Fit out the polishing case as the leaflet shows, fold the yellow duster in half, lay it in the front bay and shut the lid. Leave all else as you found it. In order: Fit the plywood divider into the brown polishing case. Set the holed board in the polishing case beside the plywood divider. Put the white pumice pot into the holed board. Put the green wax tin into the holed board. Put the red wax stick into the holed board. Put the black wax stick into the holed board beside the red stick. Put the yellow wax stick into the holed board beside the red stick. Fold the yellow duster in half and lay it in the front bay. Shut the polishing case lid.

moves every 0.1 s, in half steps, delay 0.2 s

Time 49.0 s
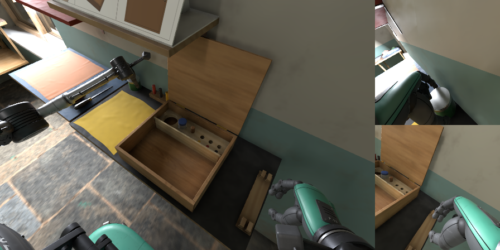C551 R553603276483596523543486589026t515526624i524567626m507567625r490540566l479539559e526561163 L443629421511595530555519419041t516491624i515416625m507456574r490459566l478461560e384601334

Li500505500
Lt500496500i499500500
Lt500501500i500499500
Lt500496500i501505500r500500499
Lt500490499i501512499m500500497r500500497l501500498
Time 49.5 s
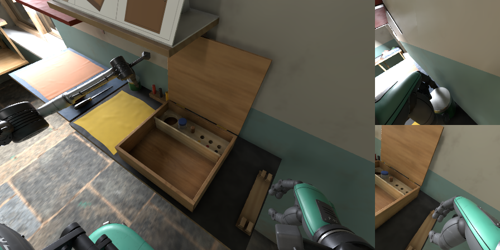C551 R553603276483596523543486589026t515526624i524567626m507567625r490540566l479539559e526561163 L443629421511595530555519419036t515488624i515418626m507456574r490459566l478461560e384601334

Lt500486498i501516498
L500492497m500500497r500500497l501499497
L502476496500502500500t501485498i502516498m500500497r500500497l501500497
L510460483502508499500m500500497r500500497
L523452458500514497500m500500497r500500497l500500498
L538454434500518497500t501484498i501515498m500500497r500500497l500500498e483506498
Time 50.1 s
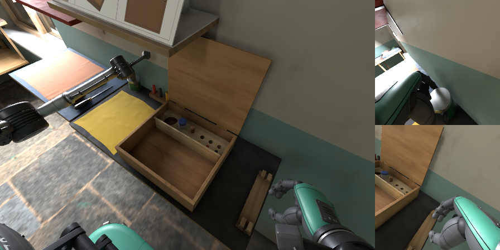C551 R553603277483596523543486589026t515526624i524567626m507567625r490540566l479539559e526561163 L443626421512595530554519418034t515487624i515421625m507456570r490460562l479461556e383601334

L549456419502520496500e489506496
L556460411502522496500m500500497r500499497l500499498e498510494
L559462409500522497500e507510492
L561464407500522497500t502484498m500500497l500499498e515510494
L565466409499522496500m500499498r499499498e522506493
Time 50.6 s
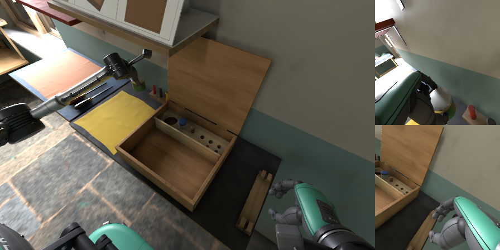C551 R553603276483596523543486589026t515526624i524567626m507567625r490540566l479539559e526561163 L457615400520594528539519410034t515487624i515421625m507456565r490459558l479460553e381603333

L566470411499522496500e530506493
L570470413501522494500e535504494
L571474415502522496500r500498499l500499499
L572480419500522497500
L568488427500520497500
